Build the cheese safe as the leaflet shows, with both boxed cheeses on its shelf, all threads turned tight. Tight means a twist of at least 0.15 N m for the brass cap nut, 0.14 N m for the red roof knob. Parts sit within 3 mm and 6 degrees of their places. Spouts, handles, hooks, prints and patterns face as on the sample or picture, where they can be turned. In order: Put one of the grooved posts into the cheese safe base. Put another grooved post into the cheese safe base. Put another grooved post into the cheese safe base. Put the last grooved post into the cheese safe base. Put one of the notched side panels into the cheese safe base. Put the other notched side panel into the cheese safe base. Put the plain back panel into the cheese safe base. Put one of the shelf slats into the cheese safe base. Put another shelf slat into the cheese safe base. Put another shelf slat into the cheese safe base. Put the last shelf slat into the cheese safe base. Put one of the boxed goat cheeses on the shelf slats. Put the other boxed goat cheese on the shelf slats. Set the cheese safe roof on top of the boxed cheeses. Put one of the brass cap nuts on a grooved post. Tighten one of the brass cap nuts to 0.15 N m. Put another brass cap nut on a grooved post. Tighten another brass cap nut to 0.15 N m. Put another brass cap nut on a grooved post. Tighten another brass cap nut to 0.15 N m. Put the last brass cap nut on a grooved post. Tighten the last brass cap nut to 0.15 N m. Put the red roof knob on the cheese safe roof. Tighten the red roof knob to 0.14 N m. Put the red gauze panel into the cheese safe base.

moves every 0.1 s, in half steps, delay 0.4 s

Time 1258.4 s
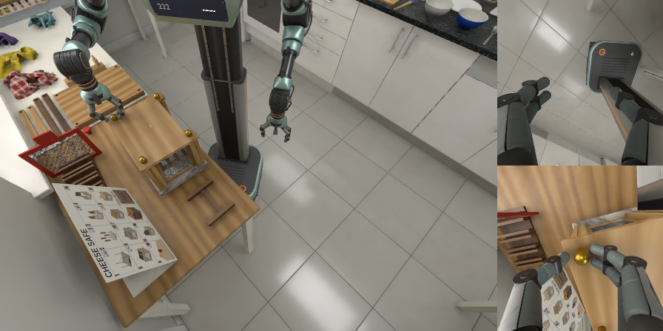C559 R367672413501600500583500555031t500476645i512523646m488523647e351620491 L528725428500600500402500519090t500554645i512447647m488447647e544620490

R503500501500436500500
hold
R500498500500496500500
hold
Rt500504500i500497500m500495500
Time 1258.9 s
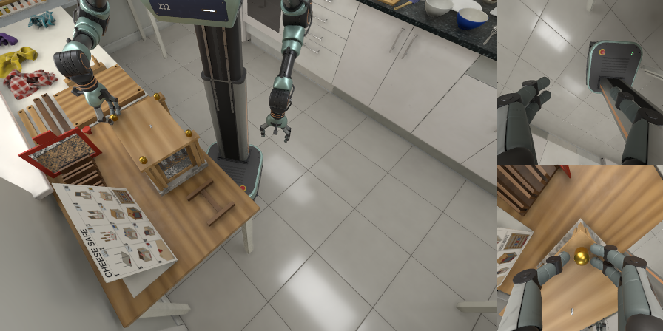C559 R368672413501600500502500600031t500476645i512523646m488523647e353622491 L528725428500600500402500519090t500554645i512447647m488447647e544620490

R500500500500504500500t500505500i500496500m500494500
R500502500500506500500t500505500
Rt500505500i500496500m500494499
Rt500504500i500496500m500496500
Rt500503500i500496500m500499500
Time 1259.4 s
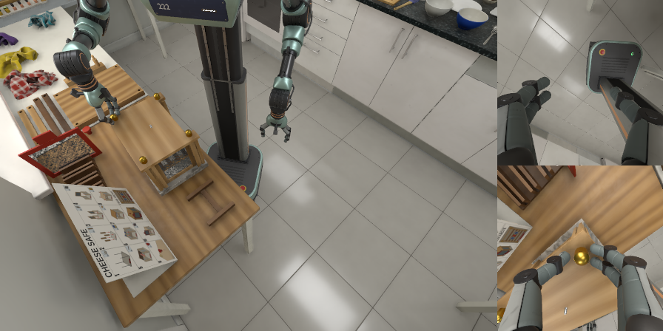C559 R368672413501600500498500600027t500477645i512522646m488521647e353622490 L528725428500600500402500519090t500554645i512447647m488447647e544620490

R500498500500508500500t500503499i500499500m500497499
R499498498501548502500t500507497i500496498m500493497
R498498501501588502500t500508497
R498498501500608500500i500496499m500492498
R498498501500608500500t500508497i500495499m500491497
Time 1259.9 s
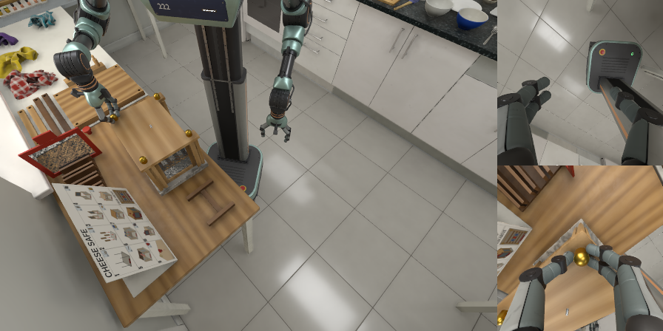C559 R368673413501600500501500600017t500483646i512517646m488517647e353622490 L528725428500600500402500519090t500554645i512447647m488447647e544620490

R498498501500612500500t500510496i500494498m500489496
R500498500498612501500m500488496
R500498500498610501500t500510496i500493498
R500498500500610500500t500511496m500487496
R500498500500610500500t500512495i500492497m500487495
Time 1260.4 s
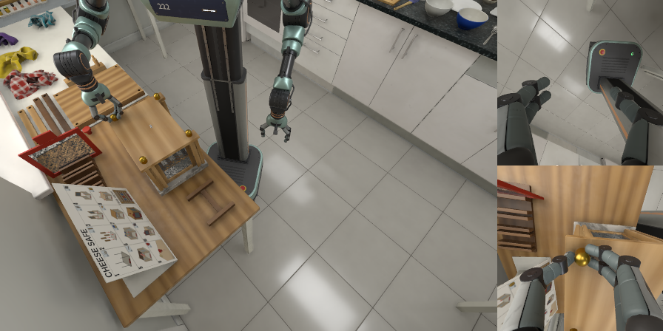C559 R367673413501600500576499565014t500485645i512515646m488517647e352621491 L528725428500600500402500519090t500554645i512447647m488447647e544620490

R500498500500610500500
R500498500500612500500t500510495
R500498500500610500500t500510496i500493498m500488496
R500498500500612500500i500494498
R500498500500610500500t500510496
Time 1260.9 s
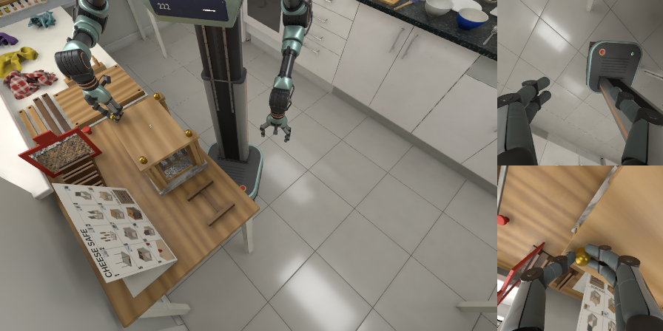C559 R367673414500600499595500468013t500485645i512515646m488516647e352620492 L528725428500600500402500519090t500554645i512447647m488447647e544620490

R499498498500612500500
R499498498500612500500
R499498498501612502500
R499498498501610502500t500509496m500490496
R499498498500612500500i500495498
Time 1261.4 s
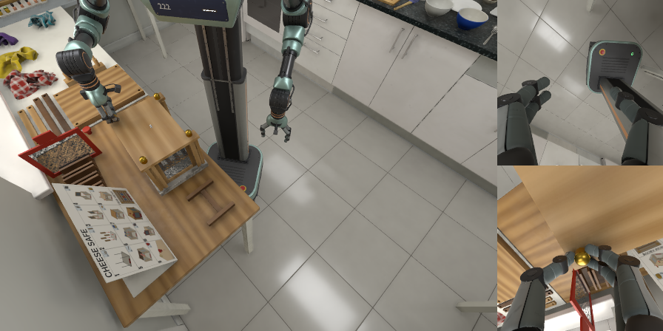C559 R368673414500600500520500402014t500485645i512515646m488516647e352621492 L528725428500600500402500519090t500554645i512447647m488447647e544620490

R499498498500610500500
R499498498500612500500
R500498500500608500500
R500498500500612500500t500512495i500495498m500490496
R500498500500610500500
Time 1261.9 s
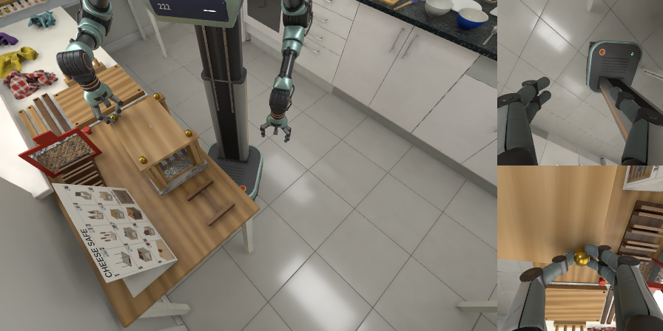C559 R368673414500600500425500434014t500484645i512515646m488516647e355623491 L528725428500600500402500519090t500554645i512447647m488447647e544620490

R497498499500612500500m500489496
R497498499500612500500
R500496500500610500500
R500496500500602500500
R500498500500564500500
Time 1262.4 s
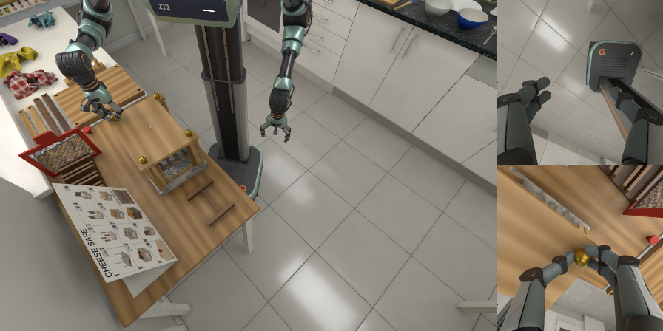C559 R368673413500600500405500531014t500484645i512514645m488516646e355623491 L528725428500600500402500519090t500554645i512447647m488447647e544620490

R500498500500522500500
hold
hold
R500496500500492500500t500509497i500496499m500491497
R501496502500478500500t500503499i500499500m500497499
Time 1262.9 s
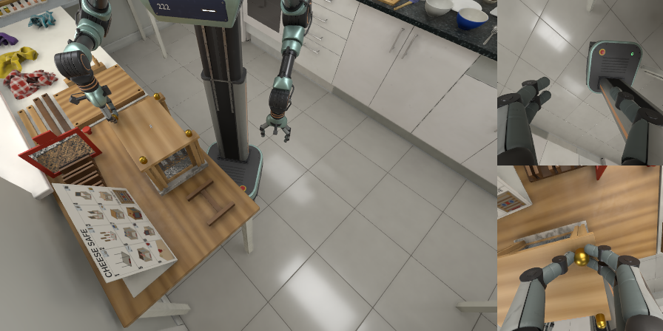C559 R368673413501600500456500590014t500484645i512514645m488516646e354623490 L528725428500600500402500519090t500554645i512447647m488447647e544620490

R503496501500444500500t500499500i500501500m500501500
R503496501500410500500t500498500i500502500m500502500
R504498503500394500500t500497500i500503500m500503500
R502498504500392500500t500496500i500504500m500504500
R502498504500392500500t500495500i500506501m500506500
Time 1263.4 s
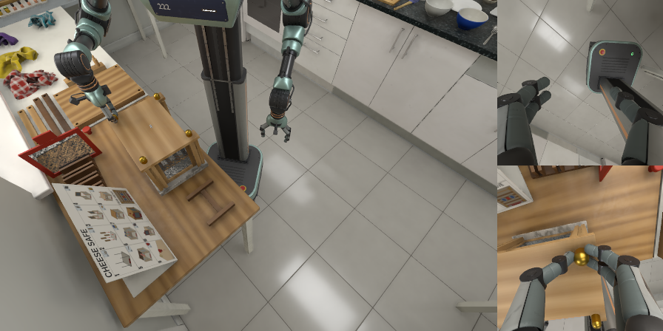C559 R368673413501600500445500583015t500483645i512515646m488516647e354623490 L528725428500600500402500519090t500554645i512447647m488447647e544620490

R501500502500392500500m500504500
R501500502500390500500t500497500
R499500503500390500500i500502500
R499498503500390500500
R499498503500390500500
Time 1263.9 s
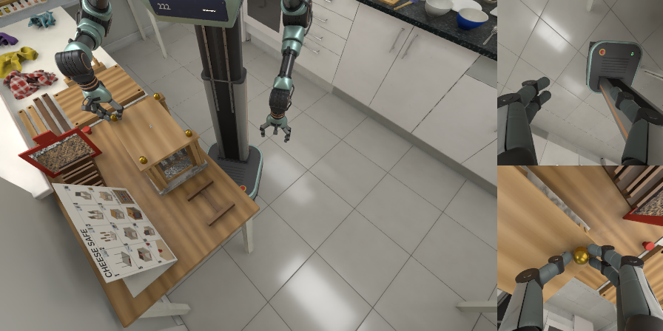C559 R368672413500600501400500500026t500478645i512520646m488522647e354623490 L528725428500600500402500519090t500554645i512447647m488447647e544620490

R498498501500392500500
R498500501500392500500
R498500501500390500500
R498498501500390500500
R500498500500392500500
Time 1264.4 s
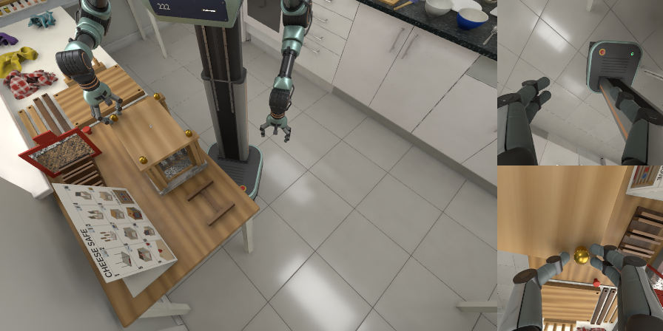C559 R368672414499600500449500414030t500476645i512523646m488523647e354622491 L528725428500600500402500519090t500554645i512447647m488447647e544620490

R499498498500388500500
R499500498500390500500
R499500498500392500500
R499498498500392500500
R499498498500390500500
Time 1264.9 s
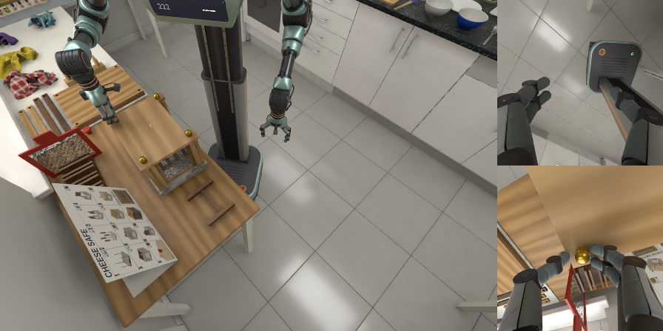C559 R367672414499600500548500412030t500476645i512523646m488523647e352621492 L528725428500600500402500519090t500554645i512447647m488447647e544620490

R501498497500392500500
R501498497500390500500
R502500499500392500500
R502500499500390500500
R503498496500392500500
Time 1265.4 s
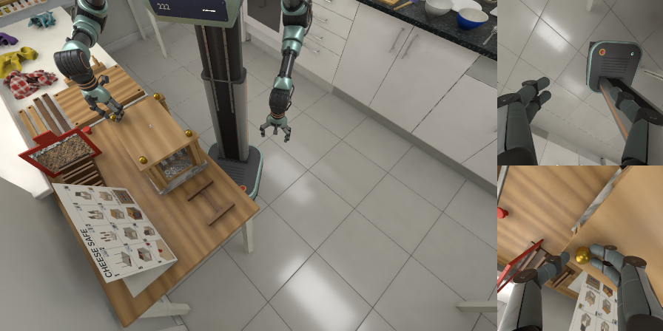C559 R367672413500600499600500496030t500476645i512523646m488523647e351620491 L528725428500600500402500519090t500554645i512447647m488447647e544620490

R504498498500390500500
R504498498500392500500
R503498501498396501500
R503500501498438501500
R501500502500476500500
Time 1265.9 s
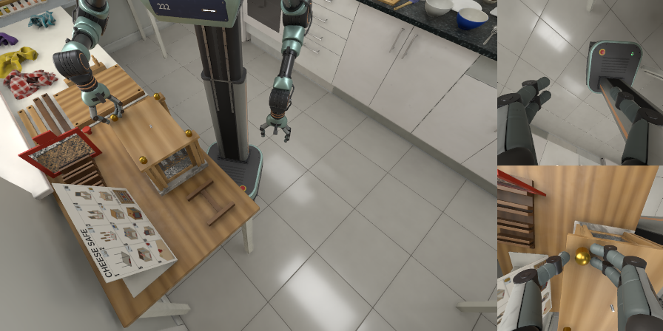C559 R367672413501600500555500583030t500476645i512523646m488523647e352621490 L528725428500600500402500519090t500554645i512447647m488447647e544620490

hold
hold
R502500499500504500500t500504500i500496500m500495500
R500500500500506500500t500505500m500494500
Rt500505500i500495500
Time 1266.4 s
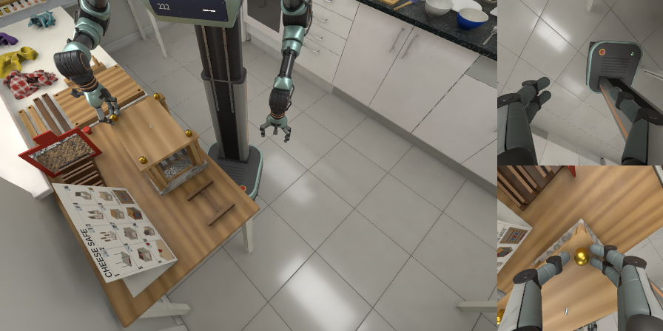C559 R367672413501600500498500600030t500476645i512523646m488523647e353622490 L528725428500600500402500519090t500554645i512447647m488447647e544620490

Rt500505500i500495500m500495500
Rt500504500i500495500m500499500
R502498499500508500500t500502499i500499500m500497499
R500498500500546500500t500507497i500496498m500493497
R500500500500588500500t500506497i500497498
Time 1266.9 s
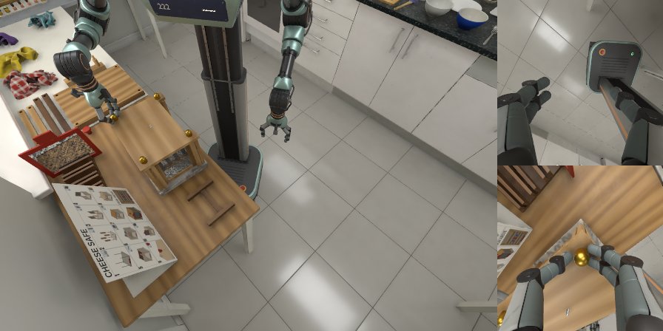C559 R367673413501600500501500600021t500481645i512519646m488518647e353622490 L528725428500600500402500519090t500554645i512447647m488447647e544620490

R498500501500608500500i500497498
R498498501500610500500t500508497i500496498m500491497
R498498501500610500500t500511496i500493498m500489496
R498498501500612500500t500512495i500492497m500487495
R498498501500610500500t500513495i500491497m500486495
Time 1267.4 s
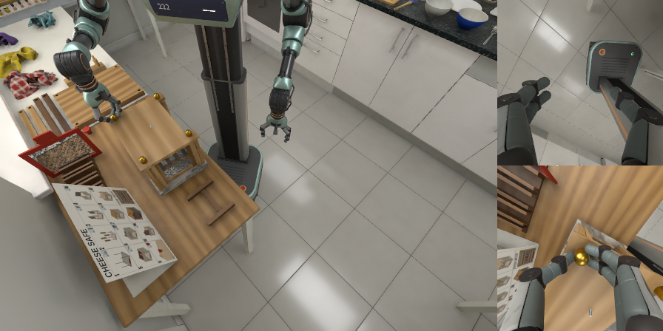C559 R367673413501600500544500590015t500484644i512515646m488517646e353621491 L528725428500600500402500519090t500554645i512447647m488447647e544620490

R501498502500610500500t500513494i500490496
R501498502500610500500t500514494i500489496m500485494
R500498500500612500500t500515493i500488496m500484494
R500498500500612500500t500514493i500489496m500485494
R500498500500610500500t500514494
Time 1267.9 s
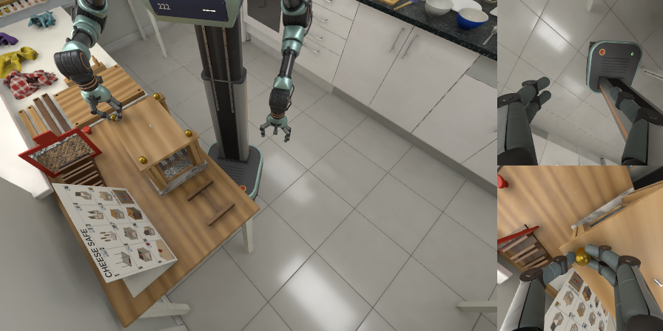C559 R367673414501600499600500508014t500485644i512515645m488517646e351620491 L528725428500600500402500519090t500554645i512447647m488447647e544620490

R500498500500610500500
R502498499502610499500t500513494m500487495
R502498499502608499500
R499498498500610500500
R499498498501608502500t500513494i500491496
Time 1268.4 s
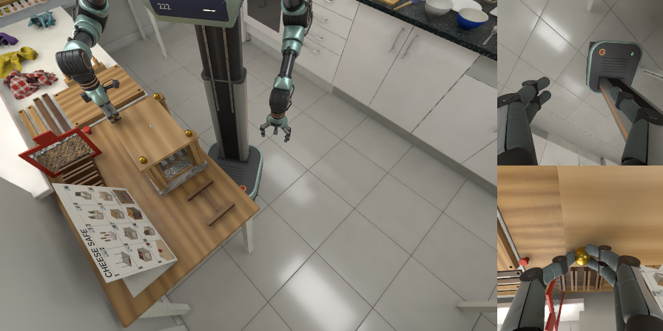C559 R367673414500600499556499417013t500485644i512515645m488516646e352620492 L528725428500600500402500519090t500554645i512447647m488447647e544620490

R499498498501610502500
R499498498500612500500
R499498498500612500500
R499496498500612500500
R499496498500612500500
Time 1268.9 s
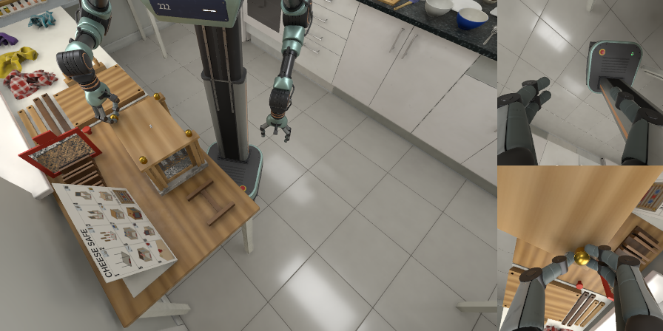C559 R368673414499600500459500409013t500485644i512514645m488515646e354622491 L528725428500600500402500519090t500554645i512447647m488447647e544620490

R499498498500610500500t500515493i500491497
R499498498500612500500
R499496498501610502500
R497496499501610502500
R497498499500610500500
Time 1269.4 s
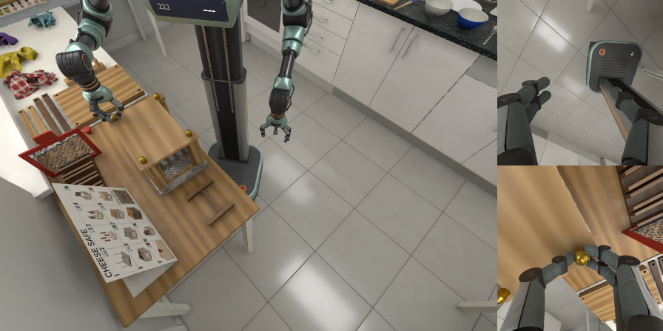C559 R368673413500600501400500490013t500484644i512514645m488515646e355623491 L528725428500600500402500519090t500554645i512447647m488447647e544620490

R497498499500604500500
R498496501500562500500
R500496500500522500500
hold
hold
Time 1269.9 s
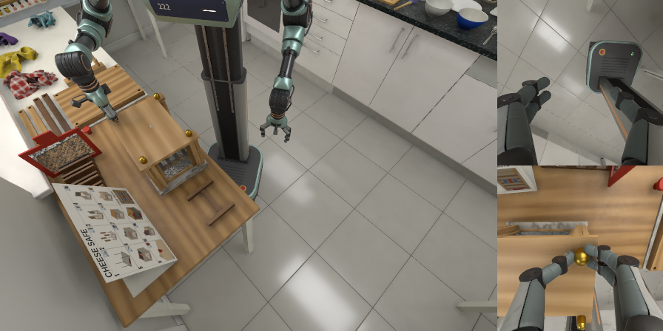C559 R368673413501600501441500581013t500484644i512514645m488515646e355623490 L528725428500600500402500519090t500554645i512447647m488447647e544620490

Rt500509497i500496499m500492497
Rt500507498i500497499m500494498
R500496500500492500500t500502499i500499499m500498499
R500496500500478500500t500500499i500500499m500501500
R501496502500444500500t500498500i500502500m500502500
R503498501500410500500t500497500i500503500m500503500
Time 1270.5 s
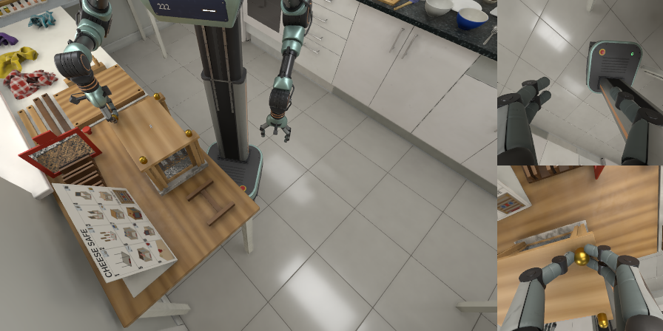C559 R368673413501600501457500590014t500484645i512514646m488516646e355623490 L528725428500600500402500519090t500554645i512447647m488447647e544620490

R504500503500394500500t500496500i500504500m500504500
R502498504500392500500t500495500i500505500m500505500
R502498504500388500500i500505501
R502500504500390500500i500504501
R502500504500392500500t500499501
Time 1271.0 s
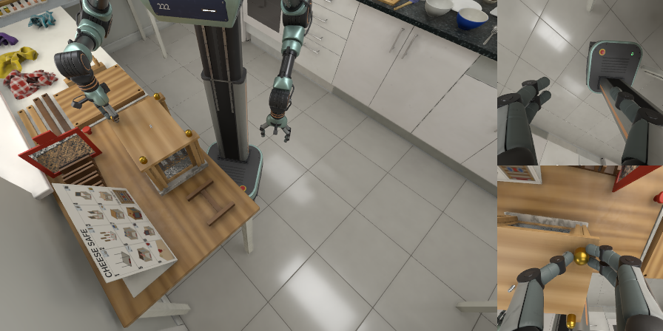C559 R368672413500600501419500558020t500481645i512517646m488519647e355623490 L528725428500600500402500519090t500554645i512447647m488447647e544620490

R499498503500392500500
R499498503500392500500t500499500
R498500501500392500500
R498500501500392500500i500501500
R498498501500390500500
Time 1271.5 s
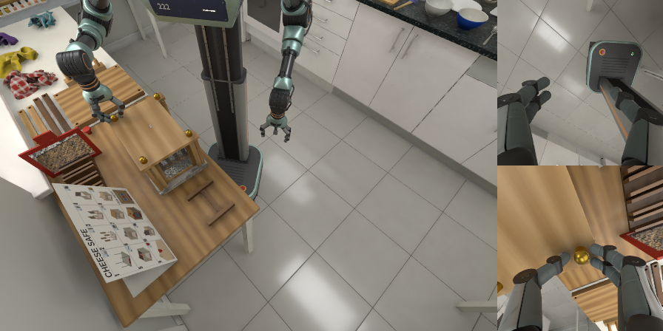C559 R368672414499600501409500459029t500476645i512522646m488523647e355623491 L528725428500600500402500519090t500554645i512447647m488447647e544620490

R500498500500392500500
R500498500500390500500
R498500501500390500500
R497500499500390500500
R499498498500388500500
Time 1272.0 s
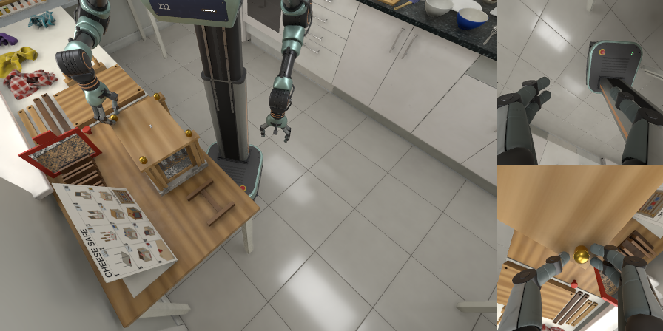C559 R367672414499600500487500401031t500476645i512523646m488523647e353621492 L528725428500600500402500519090t500554645i512447647m488447647e544620490

R499498498500390500500
R499498498500390500500
R499500498501390502500
R501500497501390502500
R501498497500390500500
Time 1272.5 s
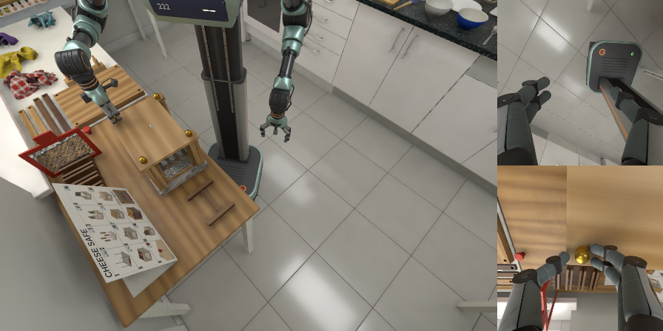C559 R367672414500600499579499438031t500476645i512523646m488523647e351620492 L528725428500600500402500519090t500554645i512447647m488447647e544620490

R501498497500390500500
R502498499500392500500
R504498498500390500500
R504498498500388500500
R504500498500388500500
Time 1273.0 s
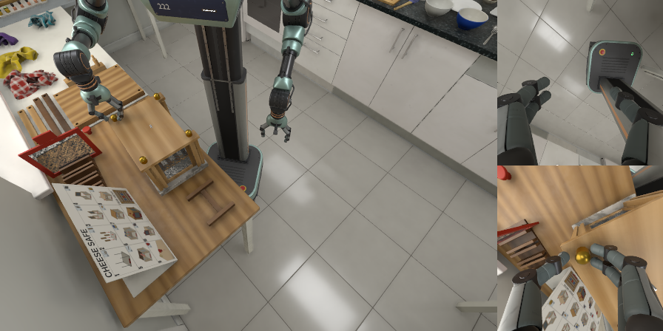C559 R367672413500600500593500536031t500476645i512523646m488523647e352620491 L528725428500600500402500519090t500554645i512447647m488447647e544620490

R503500501500398500500
R503498501500438500500
R503498501500476500500
hold
hold
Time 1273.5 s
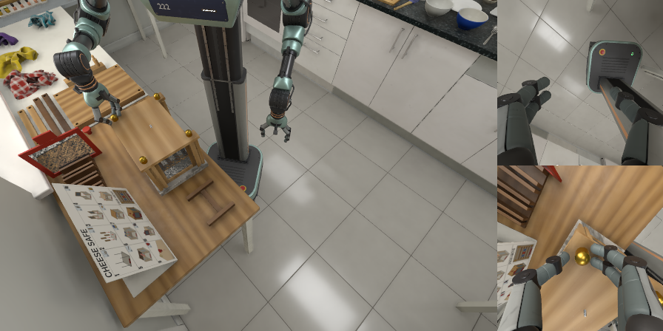C559 R367672413501600500517500599031t500476645i512523646m488523647e353622490 L528725428500600500402500519090t500554645i512447647m488447647e544620490

R500500500500504500500t500503500i500496500m500496500
R500500500500506500500t500504500i500495500m500495500
Rm500495500
R502500499500502500500t500504500i500495500m500495500
Rt500504500i500495500m500495500
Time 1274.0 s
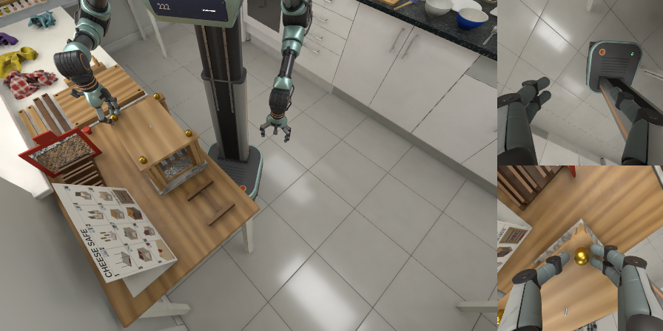C559 R367672413501600500498500600031t500476645i512523646m488523647e354622490 L528725428500600500402500519090t500554645i512447647m488447647e544620490

R500498500500508500500t500504500m500500499
R500498500500546500500t500501500i500499500m500498499
R498500501500588500500t500506498i500495498m500493498
R498500501500608500500t500508496i500493497m500490497
R500498500500608500500t500510496i500492497m500490497
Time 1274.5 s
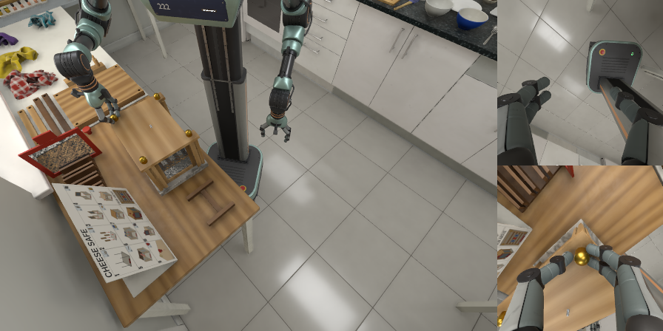C559 R368673413501600500502500600018t500482645i512516647m488518647e354623490 L528725428500600500402500519090t500554645i512447647m488447647e544620490

R500498500500608500500m500490496
R500498500500610500500t500511496i500491497m500488496
R500498500500610500500t500513494i500490496m500487495
R500498500501612502500t500514493i500489495m500485494
R500498500501612502500t500514494
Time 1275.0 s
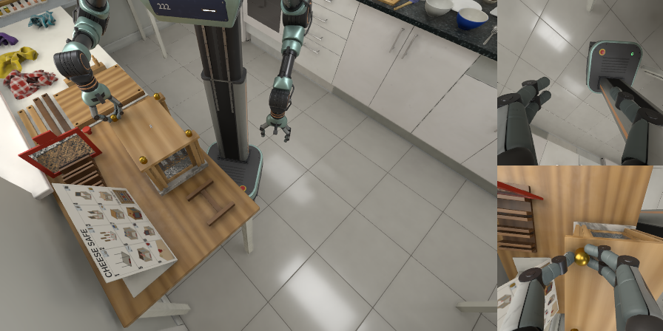C559 R367673413501600500577499564014t500484644i512514646m488516646e353621491 L528725428500600500402500519090t500554645i512447647m488447647e544620490

R500496500498610501500t500514494i500488496
R499496498498610501500t500515493m500484494
R499498498500610500500
R499498498500608500500
R497498499500610500500
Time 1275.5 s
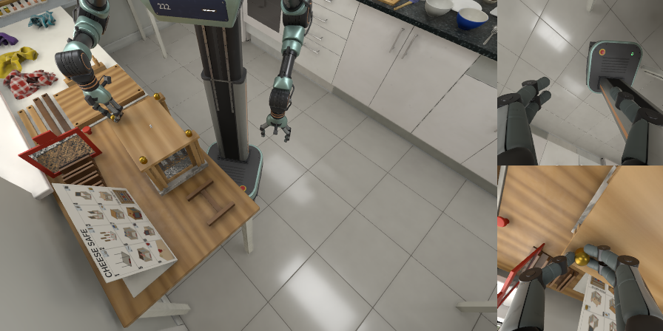C559 R367673414500600500594500467013t500485644i512514645m488516646e352621491 L528725428500600500402500519090t500554645i512447647m488447647e544620490

R497498499501612502500t500514494i500489496m500486495
R498498501501612502500
R497498499500610500500t500513495i500490496
R498498501500610500500m500487495
R498498501502612499500i500491496
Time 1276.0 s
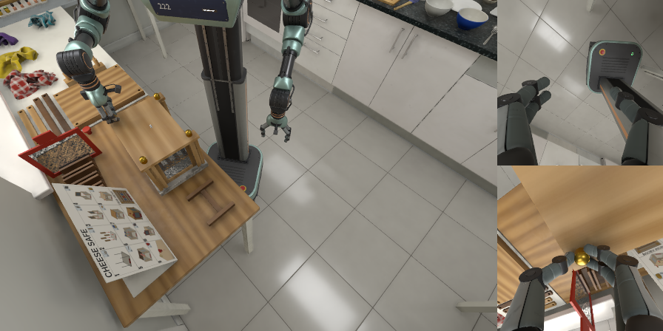C559 R368673414500600499519499402013t500485644i512513646m488516646e353621492 L528725428500600500402500519090t500554645i512447647m488447647e544620490

R498498501502610499500t500512495i500492497m500488496
R500498500501612502500m500489496
R500498500501610502500t500511495i500493497
R498498501500610500500
R498498501500610500500t500507498i500497499m500493498
